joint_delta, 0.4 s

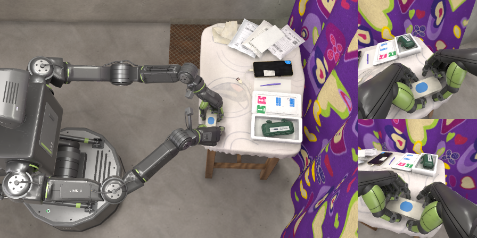R joints 77 1 -70 47 -125 48 -117, 695 90 14, 5 55 -83, 100 -9 0, 38, tips 16 10 124, 16 82 125, 6 44 74, -10 40 66, -21 39 59. L joints 62 13 -22 56 48 -72 16, 692 126 16, -5 -48 -88, -100 9 0, 27, tips 15 -19 124, 15 -78 125, 6 -44 74, -10 -40 66, -21 -39 60. Torso joints 155. Camera 640 -531 1610, -4 38 -92, 100 4 -3

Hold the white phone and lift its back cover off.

R497499497499495497501499t496502500i500501500m500500500r500500500l500500500 L501500500498500500499480t506450477i508552476m500500497r500500497l501500497
